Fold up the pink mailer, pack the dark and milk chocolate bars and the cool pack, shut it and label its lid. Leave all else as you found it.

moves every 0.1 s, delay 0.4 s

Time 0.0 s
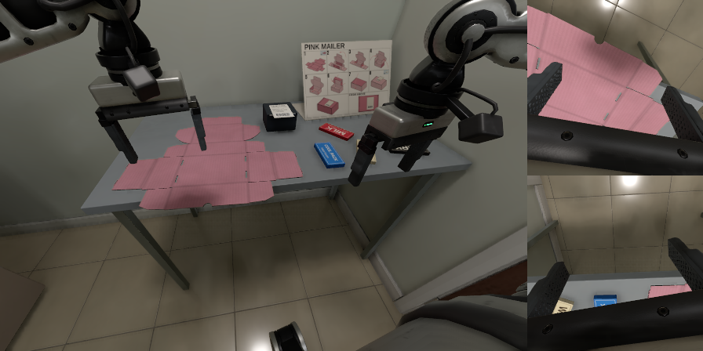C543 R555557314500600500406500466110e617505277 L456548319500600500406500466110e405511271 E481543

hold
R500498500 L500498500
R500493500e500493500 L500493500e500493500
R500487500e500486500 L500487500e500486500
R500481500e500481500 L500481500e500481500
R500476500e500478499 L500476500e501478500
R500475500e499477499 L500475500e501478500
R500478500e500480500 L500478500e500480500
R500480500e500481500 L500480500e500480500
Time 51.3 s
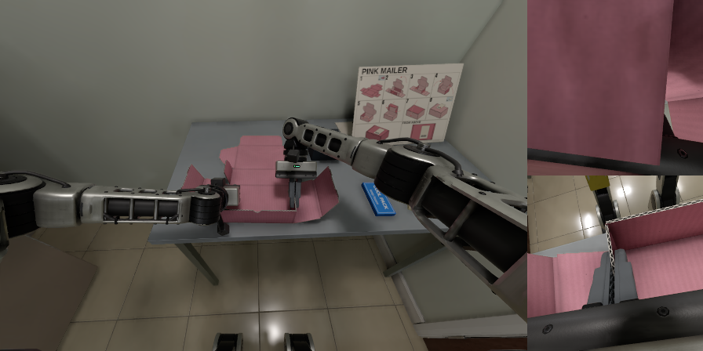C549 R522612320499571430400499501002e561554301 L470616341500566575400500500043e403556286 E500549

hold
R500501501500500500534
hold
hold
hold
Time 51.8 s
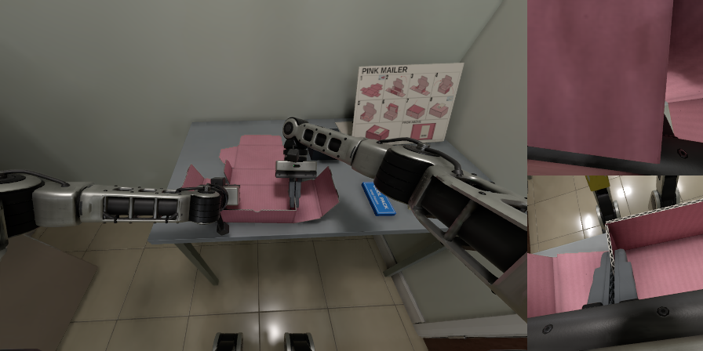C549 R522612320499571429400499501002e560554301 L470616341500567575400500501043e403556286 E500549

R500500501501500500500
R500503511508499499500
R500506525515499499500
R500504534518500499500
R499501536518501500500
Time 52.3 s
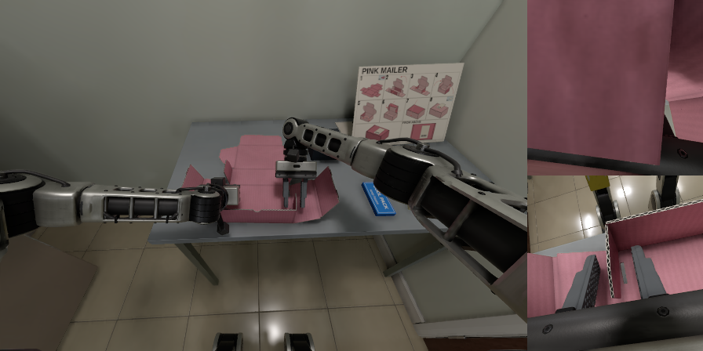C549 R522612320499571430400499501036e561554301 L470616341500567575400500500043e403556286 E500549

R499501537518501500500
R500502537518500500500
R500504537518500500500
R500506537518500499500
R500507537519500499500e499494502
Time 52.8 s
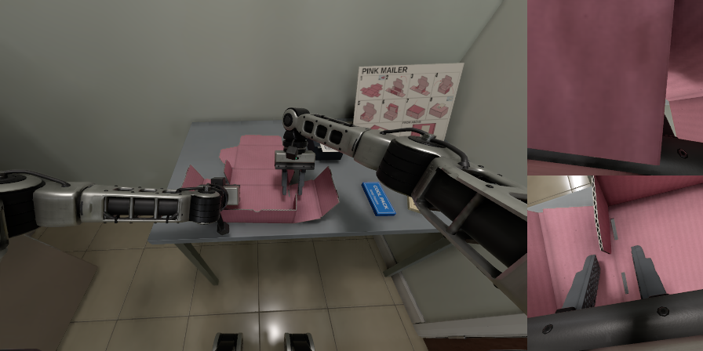C549 R521614337499589455400500501036e560550303 L470616341500567575400500500043e403556286 E500549

R501506536518501500500e500495501
R501506530512501500500e490497501
R499507521505500500500
R498505512
hold
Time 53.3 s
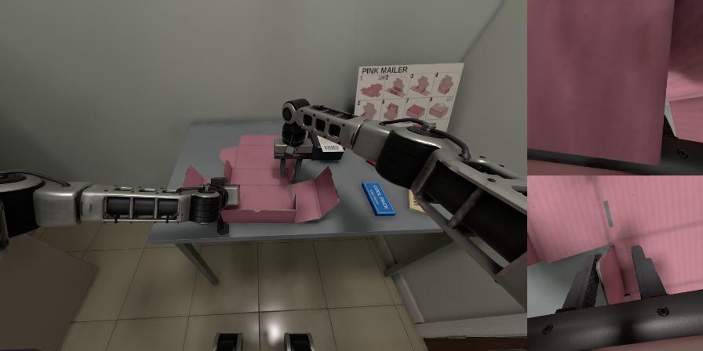C549 R522616356500599487400500502036e559547303 L470616341500567575400500500043e403556286 E500549

R500501501
R501501500500500500464
hold
hold
R499501501
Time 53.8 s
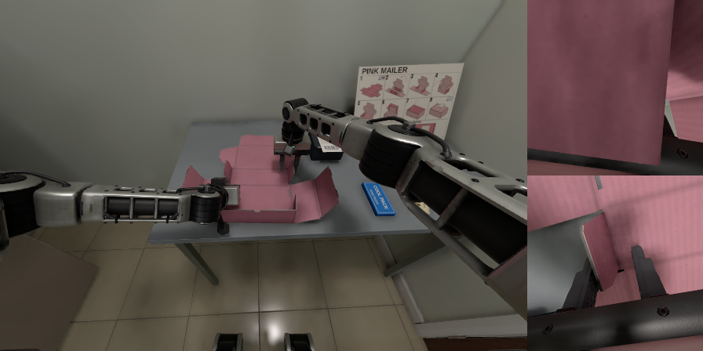C549 R521618362500600492400500502036e551547304 L470616341500567575400500500043e403556286 E500549

hold
hold
R499499500505500500500
R499496498511500500500
R500495496514501500500
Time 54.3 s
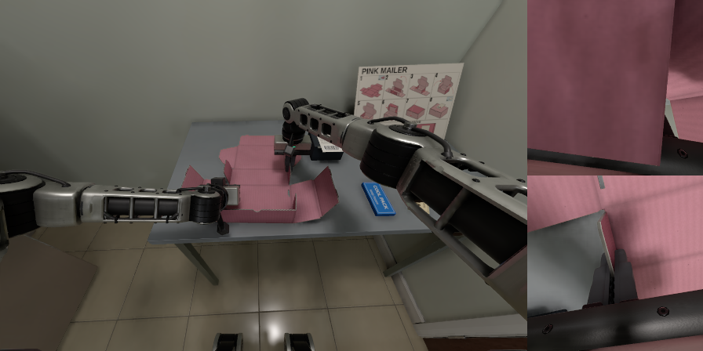C549 R522618362500600492400500501002e552547304 L470616342500566575400500500043e403556286 E500549

R500495495516501500500
R500495495517500500500
R500495494518500501500 L498511497
R499496494518500500500
R499496494518500500500
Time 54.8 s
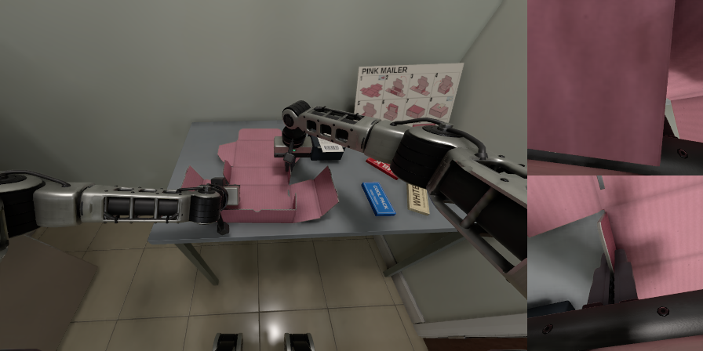C549 R522616361501599511400501501002e569546303 L470616341501566575400500501043e403556286 E500549

R499497494518500500500e517499494
R499497493518500500500
R499498493518500500500
R499498492518500500500
R499499493515500500500
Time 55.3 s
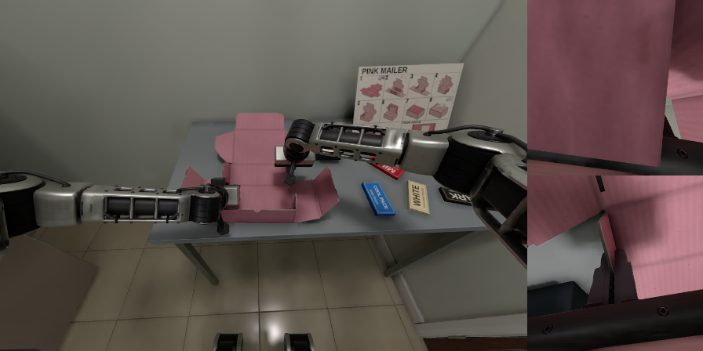C549 R522613357501590544400500501002e582546299 L470616342501566575400500501043e403556286 E500549

R499500497508500500500
L498511497503499500460
L498511497503499500460
L498511497503499500471
hold
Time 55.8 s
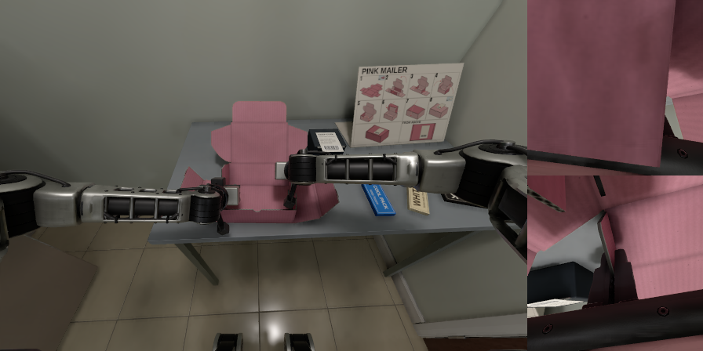C549 R522611353501574567400500501002e587549296 L470616342501567575400500501043e403556286 E500549

R499501501500500500511
L498514496501501500500
hold
hold
R500502501495500500500
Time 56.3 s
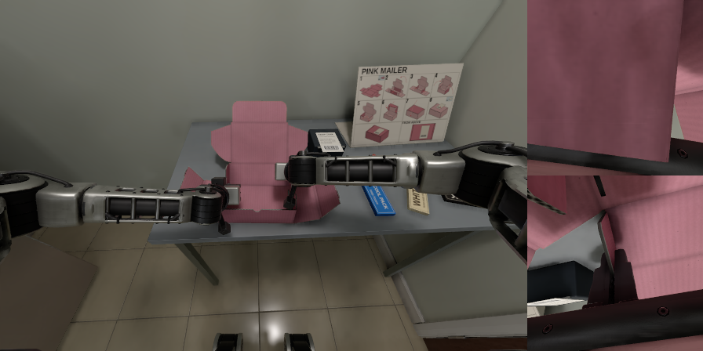C549 R521611353501575566400500501014e586549296 L470616342499565576400500499002e403557286 E500549

R500503499481500500500
R500503498470500501500
R500502497466500501500
R499502495465500501500
R498501494465500501500
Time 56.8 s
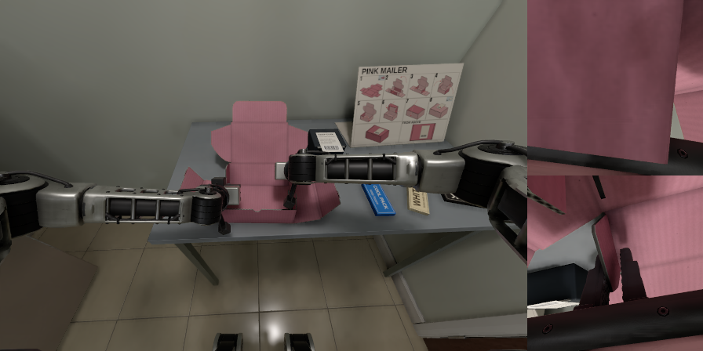C549 R522612353501585552400500501013e586548297 L470616342499565576400500499002e403557286 E500549

R498501495470500501500e467497511
R498500497483500501500
R500500500495500500487
L498514496
hold
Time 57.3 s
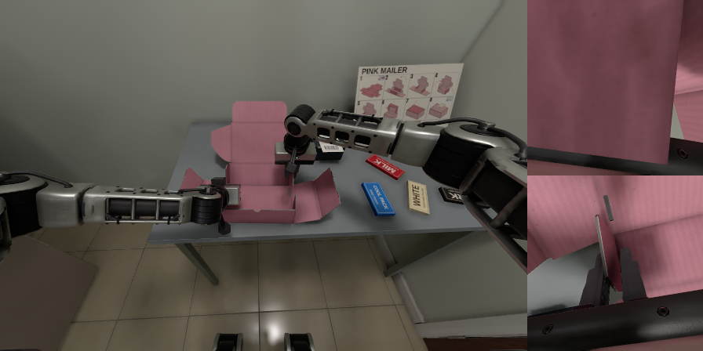C549 R521613350500600499400500501013e573544302 L470616342499565576400500499002e403557286 E500549

hold
L498514496500501500511
hold
hold
hold
R499501499503500500500
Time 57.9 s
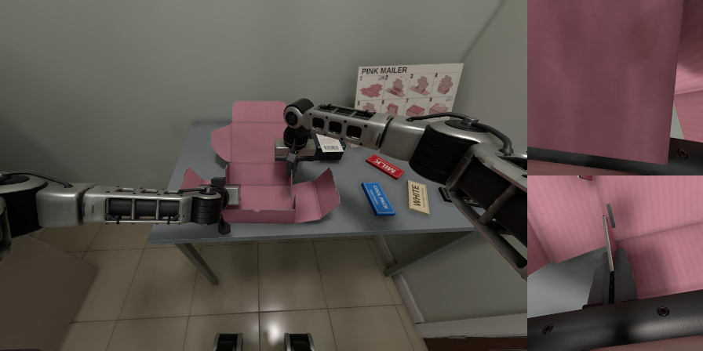C549 R522612350500600495400500501002e571544303 L470616342499565576400500499007e403557286 E500549

R499502497509500500500
R499502494515500500500
R499502493517500500500
R500503493517500500500
R500503493516500500500
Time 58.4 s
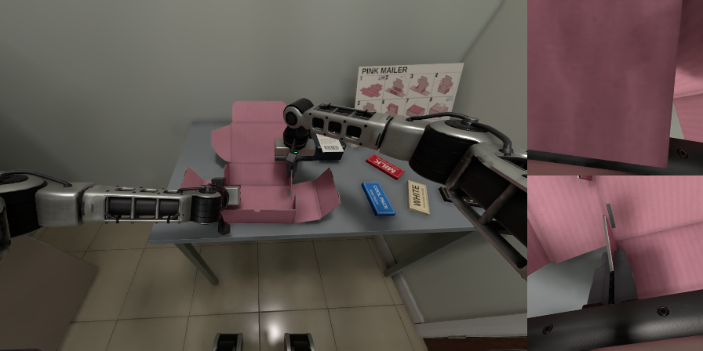C549 R521612350501600498400501502002e574544302 L470617341500567575400500500013e403556286 E500549

R500504493516500500500
R499504494516500500500
R500504494516499500500e509503495
R500505494515499500500
R500505494515500500500
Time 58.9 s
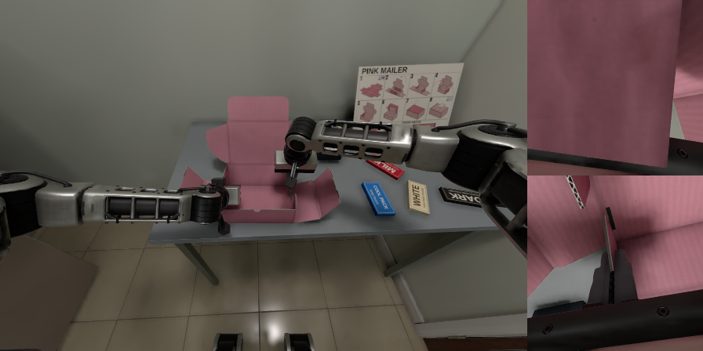C549 R521613346501596529400500502002e584544298 L470617341500567575400500500013e403556286 E500549

R499506495516500500500
R499505496513500500500
R499503498507500500500
L497510497503500501487
hold
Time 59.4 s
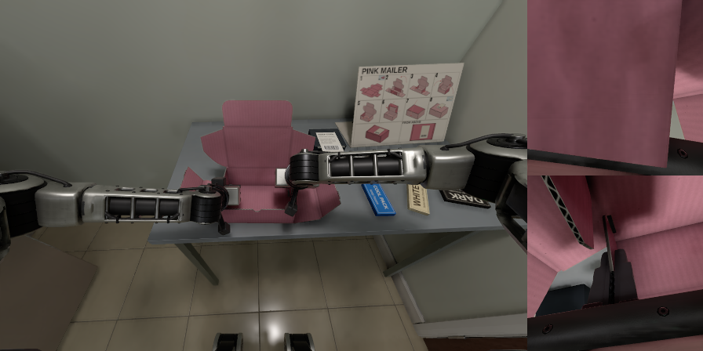C549 R521614342501582557400500502002e588549295 L470616341500567574400500500013e403556286 E500549

hold
hold
hold
hold
R499501501500499500514
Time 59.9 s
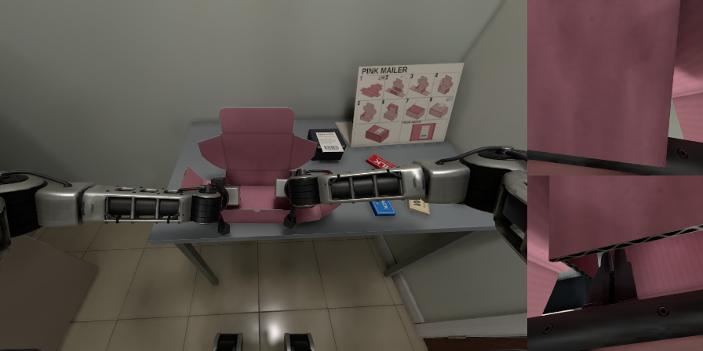C549 R521615341501576564400500502002e588551294 L469616341499567575400500499002e403556286 E500549

hold
hold
hold
R501493498
R501475490499500501500e509487500
R505460485498498503500e518477497
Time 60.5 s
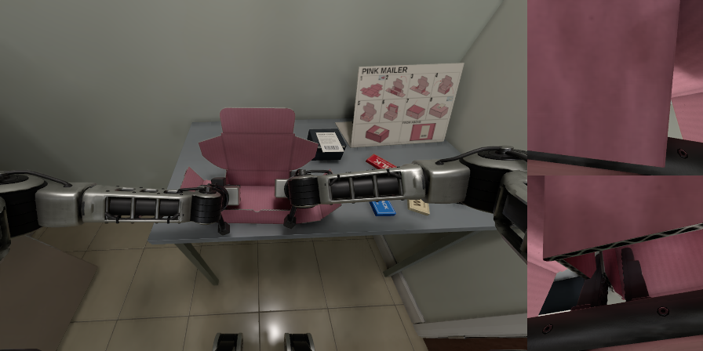C549 R521615341501576564400500501016e588551294 L470616341500567575400500500002e403556286 E500549

R513455488497496505500e529472490
R523457493495496507494
R530462497494495508500
R537473500494495508500
R544491503495495508500
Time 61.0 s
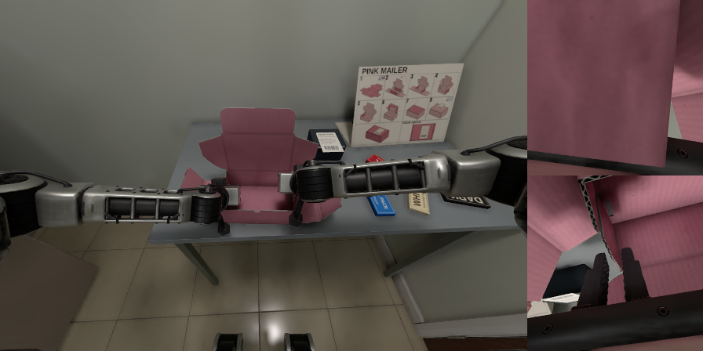C549 R524601336496578563400496499016e596542292 L470617341500567575400500500002e403556286 E500549

R548506504495495509500
R549513504494494509500
R543519504495494508500
R530532505495495508500e508501483
R513543505495495508500e499505501
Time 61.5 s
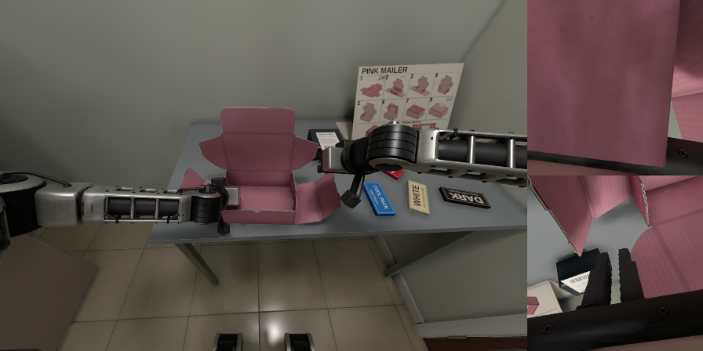C549 R545590336478582553403479491010e619533271 L470616341500567575400500500002e403556286 E500549

R495546505495495508500e492512514
R480544504496495507500
R469538503497497504500
R465526502498497504500
R469503502500496507500
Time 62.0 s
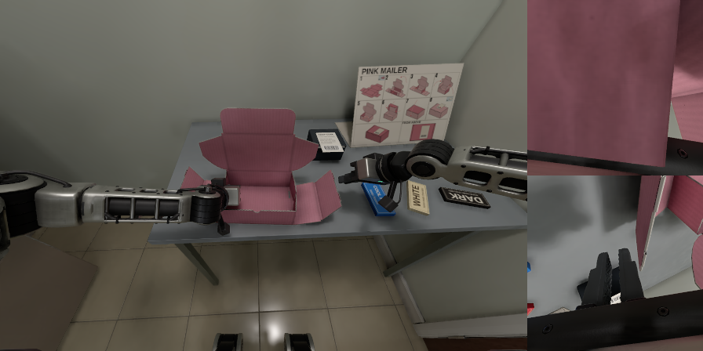C549 R557608338460581542408463484010e622535265 L470617341500567575400500500002e403556286 E500549

R473485501501495511511 L498510498503500500500
R470479501501493513500
R467479501501492513518
R473484502500495508500
R475490500500497503503e494497510
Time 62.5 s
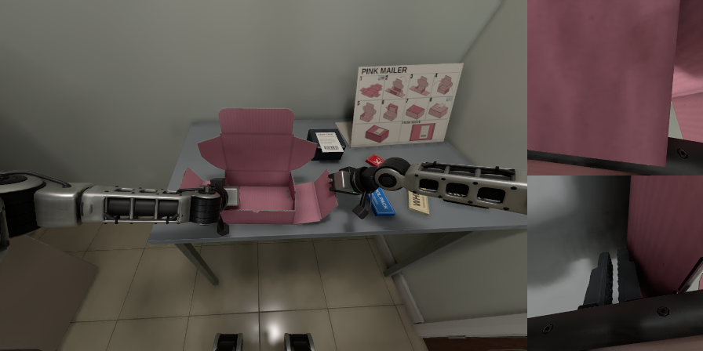C549 R544616340448577537415452481018e616541273 L468617341499567575400500499003e402556286 E500549

R475491501e492493514
R475494501500500498504
R477496501499502494500
R480497500499504490508
R480499500500506486500
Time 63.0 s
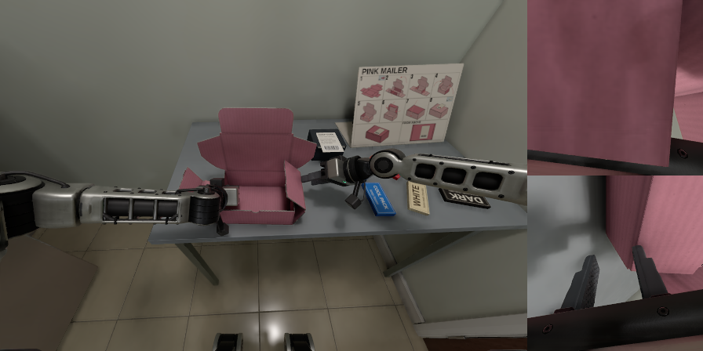C549 R529606341436569533423442474042e614540276 L469616341500566575400500499002e403556286 E500549

R479503500500507484500
R483504501500508484500
R488506500499508485500
R494511497499507485500
R500515496500507485497
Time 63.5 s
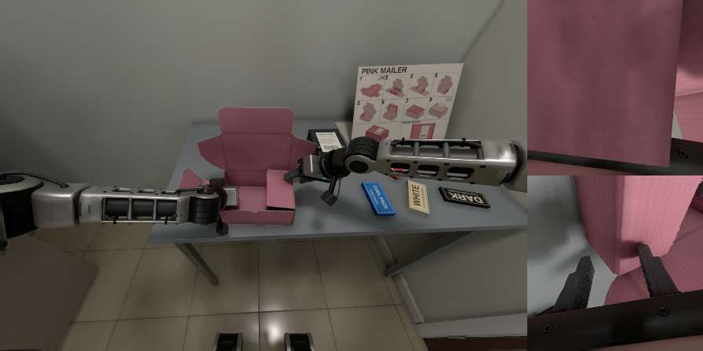C549 R520605340454580538411458481050e605537287 L469616341499566575400500499002e403556286 E500549

R504517498500507485500
R505517501499507485489e475501514
R506516502499506486500
R506515502499505489488
R507516501500503494500
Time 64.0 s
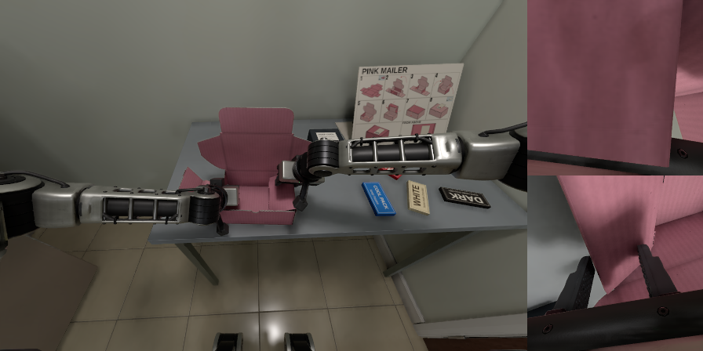C549 R517610339483589542401484494047e592539296 L469616341499566575400500499002e403556286 E500549

R506518501499501498490
R507518501
R505516501499500500491
R504511501500500500482
hold
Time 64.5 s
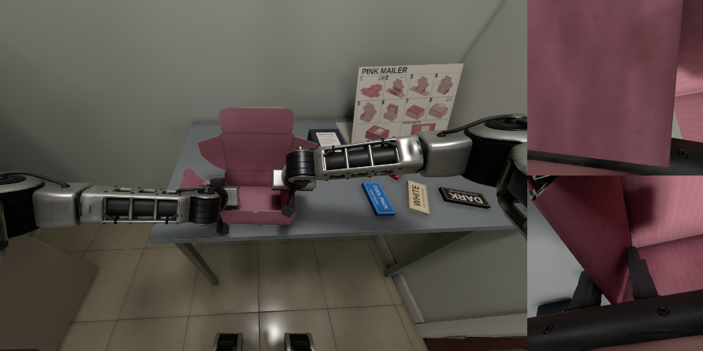C549 R520616339501590543400500502019e585541299 L469616341500566575400500500002e403556286 E500549

hold
hold
hold
hold
hold
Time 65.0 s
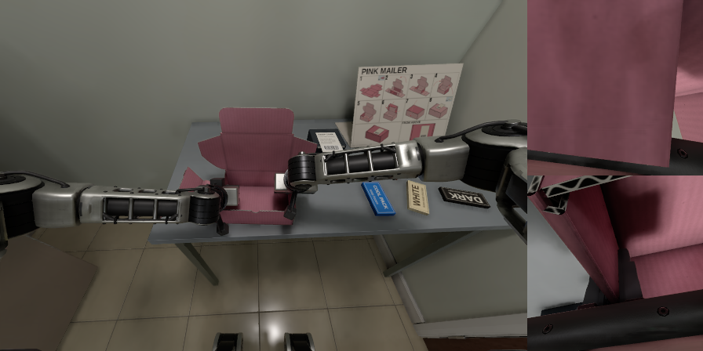C549 R521619340501590543400500502009e585542299 L469616341500566575400500500002e403556286 E500549

R500510501499499501508
R500513501
R500517501
R500518500499500500508
R500519500
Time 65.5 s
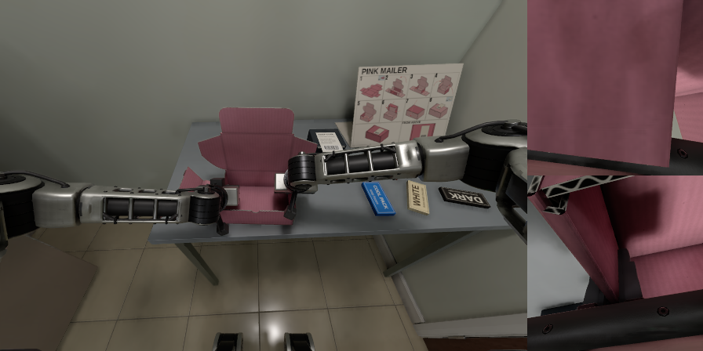C549 R521619340501590543400500502009e585542299 L469616341500566575400500500002e403556286 E500549

R500521500
R500520501
R500517501
R500510501e500501500
R500503501
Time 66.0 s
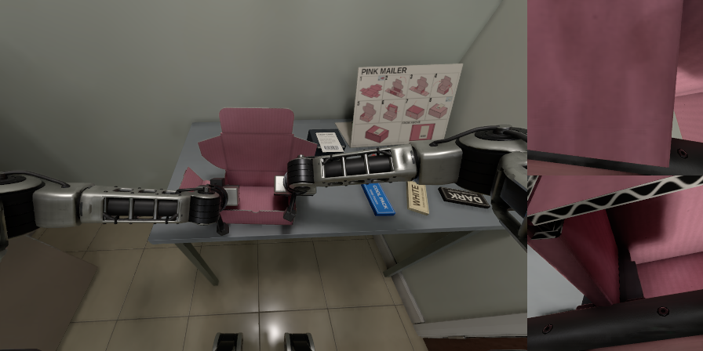C549 R521622340501591542400500502010e584544299 L469616342500566575400500500002e403556286 E500549

R500501501
R500501502
hold
hold
L500501501500500500500
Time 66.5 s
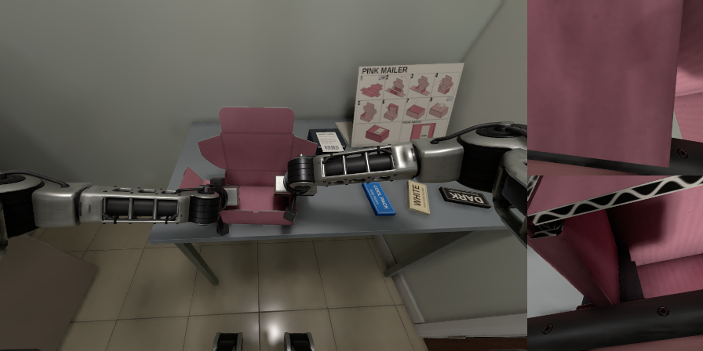C549 R521622339501591541400500502010e584543299 L469616341500566575400500500002e403556286 E500549

hold
hold
hold
L500500500500500500500
hold
hold
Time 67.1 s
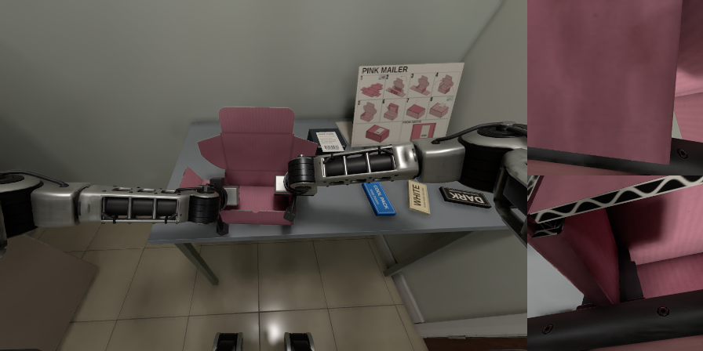C549 R521622339501591541400500502010e585543298 L469616341500567574400500500002e403556285 E500549

hold
hold
L500500501500500500513
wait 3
L500493495502501500500
L499479486503501499500
L493466485499502497500
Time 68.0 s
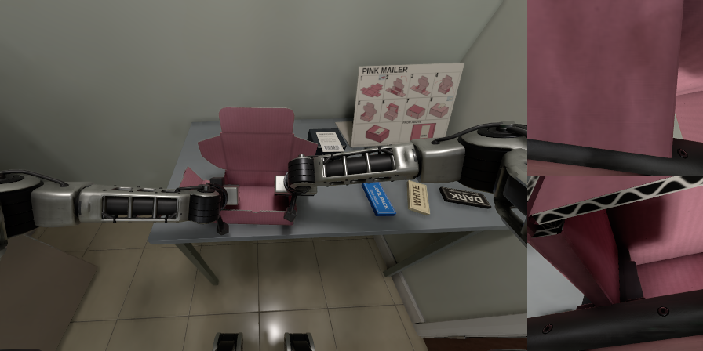C549 R521622339501591541400500502010e585543298 L469616341499567574400500499015e403556285 E500549

L485458492494504495500e470469488
L479456499492506493495e464460481
L474457502491506492500
L467467504490506492500
L458486505490507492500
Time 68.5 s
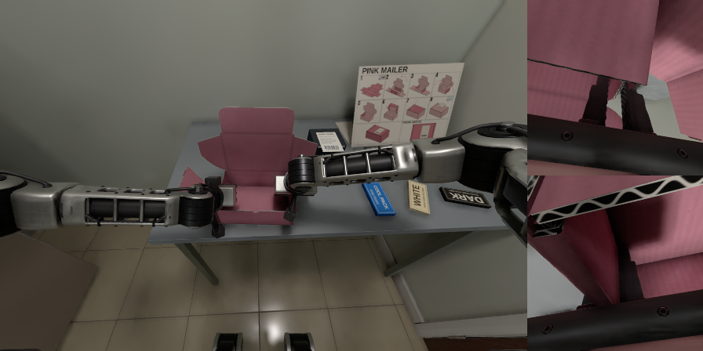C549 R521622339501591541400500502010e585543299 L467605336504567574400503502015e394549282 E500549

L452502506491507492500
L450510506491506492500
L458520506491506492500
L471534506492506492500
L488545505491506493500
